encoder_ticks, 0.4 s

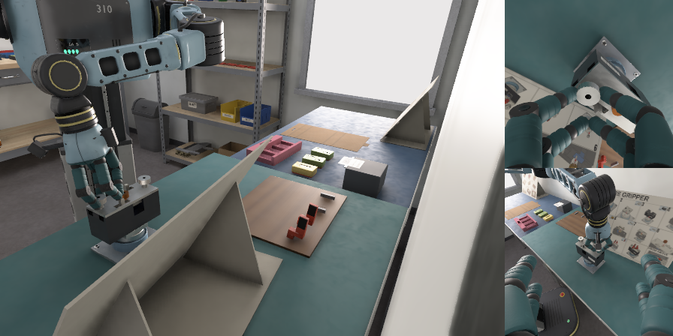R joints -32 50 59 127 -53 90 -137, 325 -303 351, 30 83 -48, 93 -37 -6, 112, tips 19 -66 131, 19 66 131, -19 66 131, -19 -66 131. L joints 83 -5 -96 74 -103 91 -125, 445 -72 143, 10 17 -98, -91 42 -2, 20, tips 19 17 131, 19 -19 131, -19 -7 127, -19 7 127. Torso joints 798. Base. Camera 1032 -160 460, -74 52 -42, 56 83 4
1683,2619,2724,3495,1441,3071,493,112,19,-66,131,19,66,131,-19,66,131,-19,-66,131,2994,1989,953,2884,881,3087,629,20,19,17,131,19,-19,131,-19,-7,127,-19,7,127,798,0,0,2048

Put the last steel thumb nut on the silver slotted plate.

1683,2620,2724,3495,1441,3071,493,112,19,-66,131,19,66,131,-19,66,131,-19,-66,131,3018,2026,924,2957,856,3004,254,5,19,10,129,19,-6,126,-19,-6,126,-19,6,126,798,0,0,2048
